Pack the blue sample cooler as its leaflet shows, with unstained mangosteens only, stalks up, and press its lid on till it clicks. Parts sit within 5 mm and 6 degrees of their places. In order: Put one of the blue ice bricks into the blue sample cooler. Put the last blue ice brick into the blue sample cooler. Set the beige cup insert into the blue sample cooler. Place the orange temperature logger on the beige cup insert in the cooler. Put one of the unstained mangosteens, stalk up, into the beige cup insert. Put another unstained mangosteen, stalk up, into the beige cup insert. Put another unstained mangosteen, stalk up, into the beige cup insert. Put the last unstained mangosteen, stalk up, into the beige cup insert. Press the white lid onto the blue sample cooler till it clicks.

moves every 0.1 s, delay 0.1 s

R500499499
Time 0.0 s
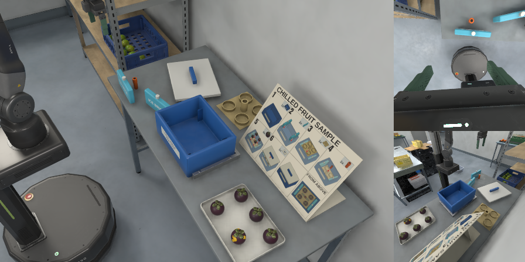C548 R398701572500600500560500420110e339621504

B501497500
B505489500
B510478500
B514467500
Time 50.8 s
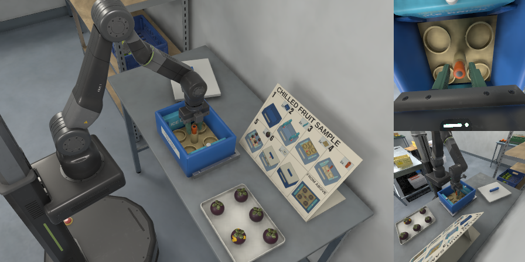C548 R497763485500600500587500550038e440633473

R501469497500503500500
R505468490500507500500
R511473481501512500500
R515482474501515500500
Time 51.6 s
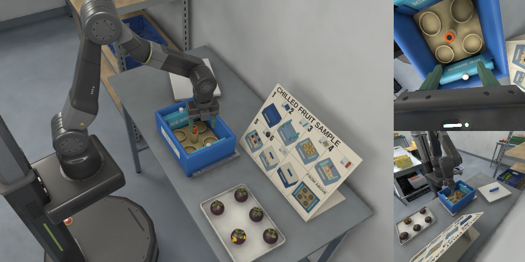C548 R506747471499600502598500521071e436629463

R516502473500518499500
R515503474501518499500
R515502474501518500500
R515502474500518500500
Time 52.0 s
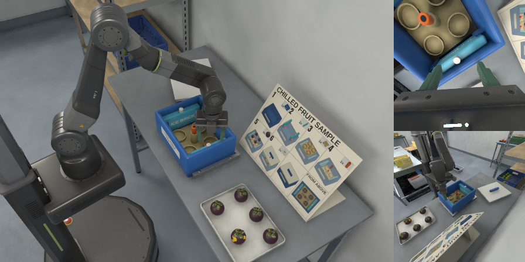C548 R514748459500600504600500494071e441631459

R515503475500517499500
R515502475501517499500
R515502475501518500500
R515502474501518499500
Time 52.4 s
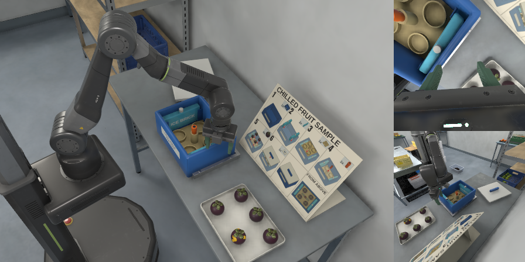C548 R521750448501600505594500467071e447634454

R515502474500517499500
R515502474500517499500
R516502474501518499500
R516503472501518499500
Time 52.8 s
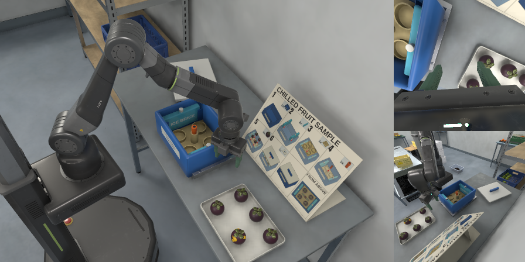C548 R528751436503600505582500443071e453638449

R517504471500518499500
R517508471500517499500
R516513472500517499500
R513516477500514499500
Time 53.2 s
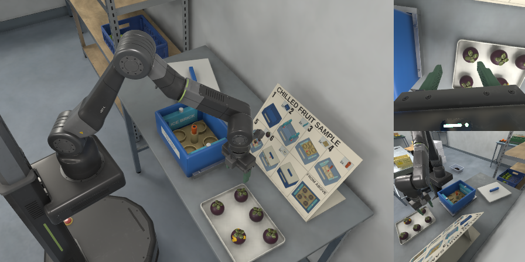C548 R538754422506600505561500421071e461645441

R508516487500510499500
R503512495500506499500
R499505499
hold
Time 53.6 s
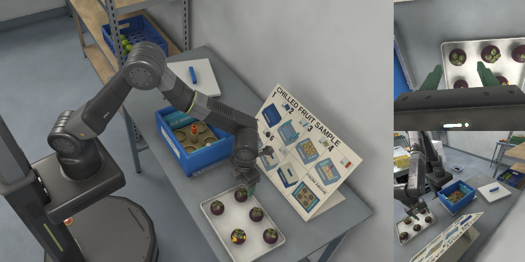C548 R541760416507600504550500413071e465648439

R499499500
hold
R499502501
R499507504
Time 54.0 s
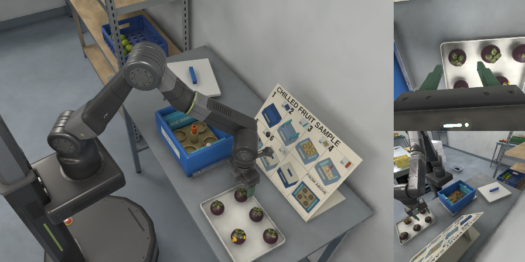C548 R541761416507600504550500413071e465648439

R500515505
R500524504
R499528503
R499525502
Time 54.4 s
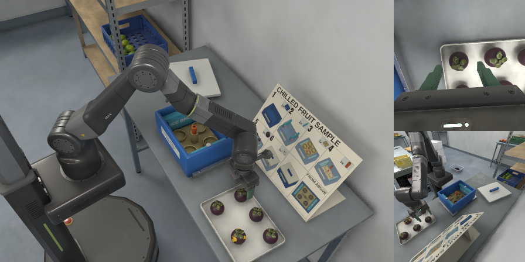C548 R541770418507600504550500413071e470653439

R498519501
R498513500
R499508500
hold
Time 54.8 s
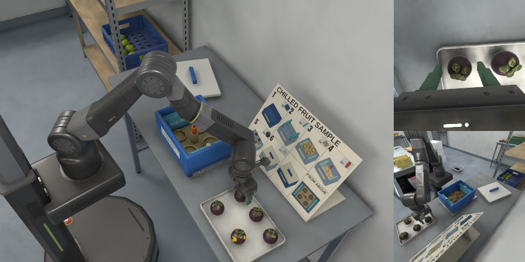C548 R541777418507600504550500413071e472656439

R499499500
R498498500500500500478
R499499500
hold
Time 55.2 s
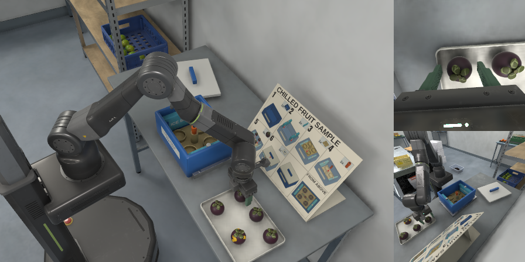C548 R541778418507600504550500413071e473656439

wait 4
R499499500500500500495
hold
hold
R498493500
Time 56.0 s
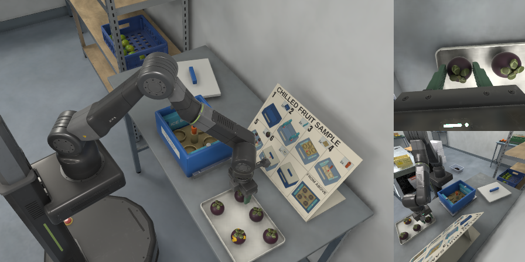C548 R541778418507600504550500413052e473656439

R498486500
R498477501
R498469502
R497460506
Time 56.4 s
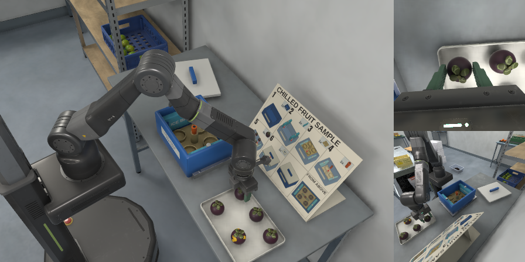C548 R541773418507600504550500413052e470653439

R495455510
R491457516
R488463522
R486470529
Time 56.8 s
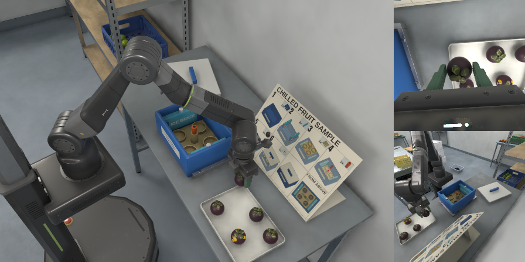C548 R538753424507600504550500413052e458642444

R483476534
R481484540
R479490543
R478495546
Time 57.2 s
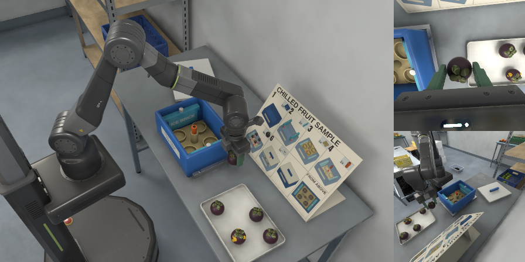C548 R532744437507600504550500413052e451636450

R477497547
R477499547
R476499547
R477499548
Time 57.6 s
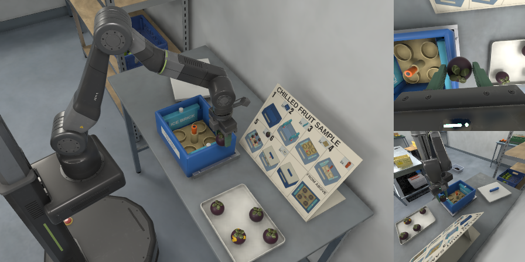C548 R523743458507600504550500413052e442632458

R477499547
R477499547
R477500547
R477503546
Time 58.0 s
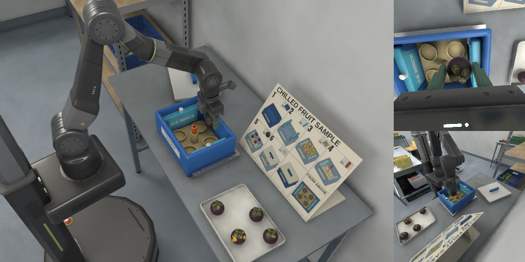C548 R513743479507600504550500413052e435629465

R479507544
R482516536
R487524526
R493524514
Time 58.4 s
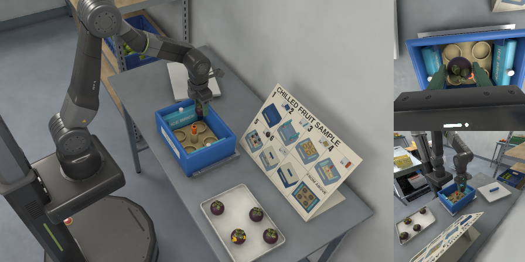C548 R504747498507600504550500413052e432630473

R497519505
R498509501
hold
hold
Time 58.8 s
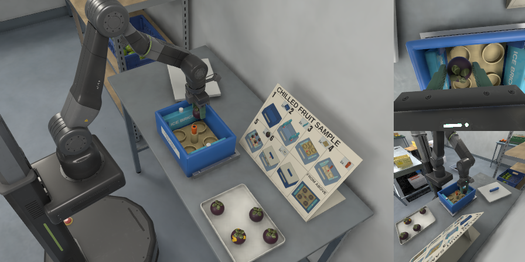C548 R502756502507600504550500413052e435632477

hold
R500507499
R500516499
R500524500
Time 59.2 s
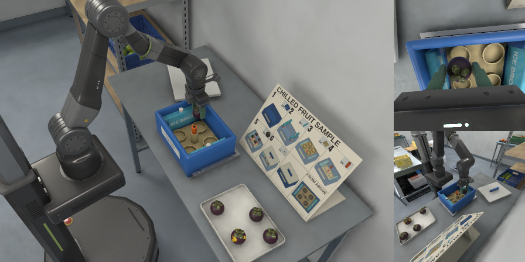C548 R502758502507600504550500413052e438634479

R500528500
R499528499
R499524499
R499517500
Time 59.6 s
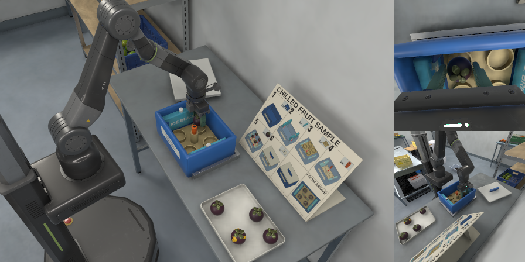C548 R503769502507600504550500413052e443638482

R499511500
hold
R499501499
hold
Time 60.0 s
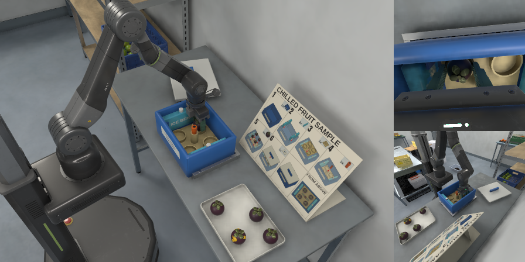C548 R503774502507600504550500413052e446641484

hold
R499500499500500500510
R499500499500500500509
hold
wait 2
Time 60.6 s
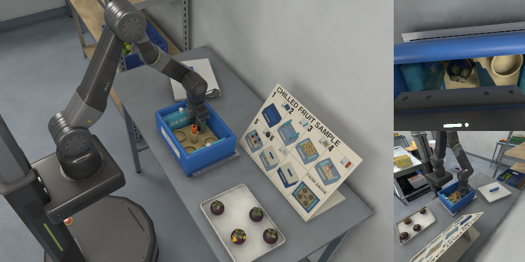C548 R503774502507600505550501413061e446641484

hold
R499495500
R499488500
R499477500
R500467500
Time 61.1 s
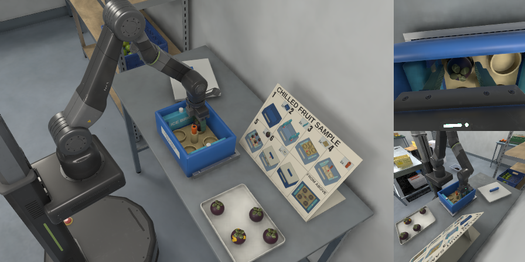C548 R502772502507600504550500413061e445640483

R500460497500500500509
R501457492
R502461484
R503469475
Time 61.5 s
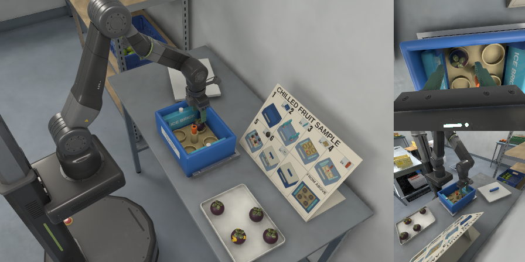C548 R503756500507600505550500413061e436632477

R505478467
R507487459
R507495453
R507501450
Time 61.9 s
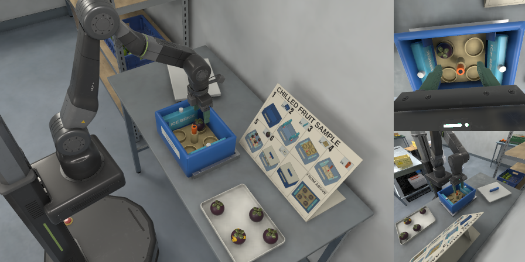C548 R505746486507600505550501413070e431628468

R508503449
R508504449
R507504449
R507504449
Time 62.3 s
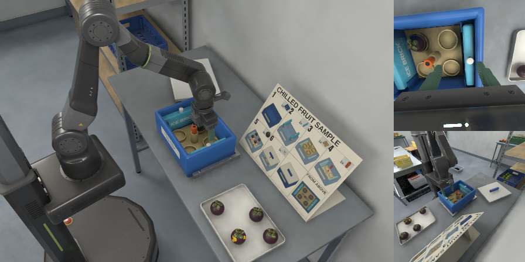C548 R510747461507600505550501413070e436628457

R508504450
R508504450
R507504450
R507504450
